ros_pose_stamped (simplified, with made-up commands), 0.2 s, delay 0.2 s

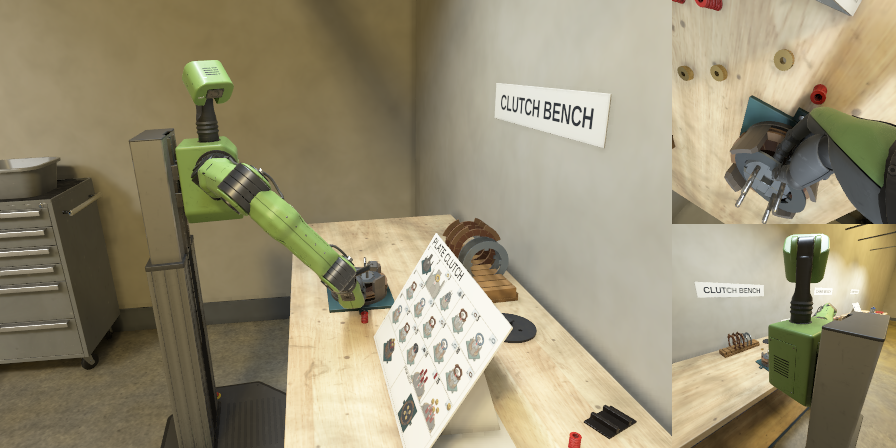R 428 -336 73, 31 95 -5, 8 -8 -99, 0, tips 17 39 125, 24 55 125, 5 50 124, -10 43 56. Base. Camera 196 -1519 646, 14 94 -32, 99 -16 -5
pose: {position: {x: 0.4283, y: -0.3361, z: 0.0731}, orientation: {x: -0.721, y: 0.077, z: -0.140, w: 0.675}}
gripper: {position: 0.0000}
thumb: {thumb_x: 0.0171, thumb_y: 0.0393, thumb_z: 0.1246}
index: {index_x: 0.0244, index_y: 0.0550, index_z: 0.1253}
middle: {middle_x: 0.0052, middle_y: 0.0499, middle_z: 0.1243}
ring: {ring_x: -0.0099, ring_y: 0.0434, ring_z: 0.0560}
base: {forward: 0.0000, left: 0.0000, turn_left: 0.000}

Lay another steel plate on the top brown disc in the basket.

pose: {position: {x: 0.4268, y: -0.3346, z: 0.0740}, orientation: {x: -0.716, y: 0.076, z: -0.142, w: 0.679}}
gripper: {position: 0.0095}
thumb: {thumb_x: 0.0162, thumb_y: 0.0337, thumb_z: 0.1240}
index: {index_x: 0.0241, index_y: 0.0611, index_z: 0.1252}
middle: {middle_x: 0.0036, middle_y: 0.0589, middle_z: 0.1246}
ring: {ring_x: -0.0099, ring_y: 0.0424, ring_z: 0.0570}
